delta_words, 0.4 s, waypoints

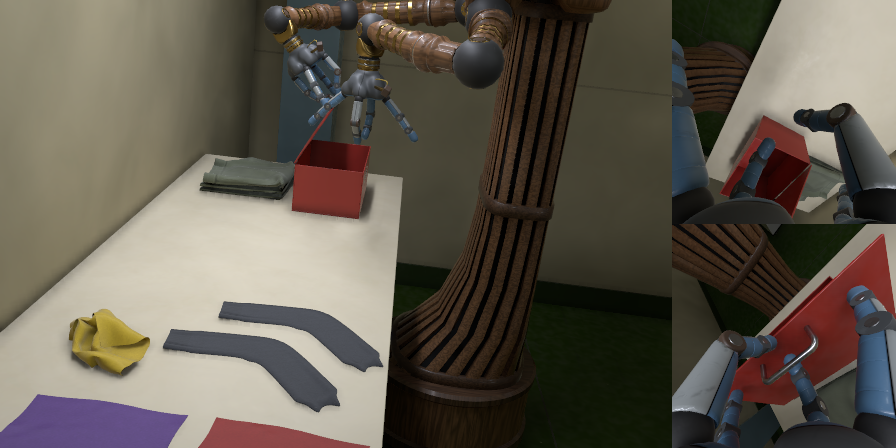R 17 404 2237, 64 77 -7, -76 64 8, 21, tips 0 -27 180, 115 0 177, 0 13 181, -115 0 177. L 111 442 1907, 1 100 1, -33 1 -94, 45, tips 0 32 179, 146 0 158, 0 -32 179, -146 0 158. Base. Camera 739, 3 35 94, 100 -9 0

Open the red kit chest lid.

R left 3 up 2 away 1 tipleft 2 close 14t500520490i500500500m500459466r500500500 L left 6 down 7 ccw 18 B500500500
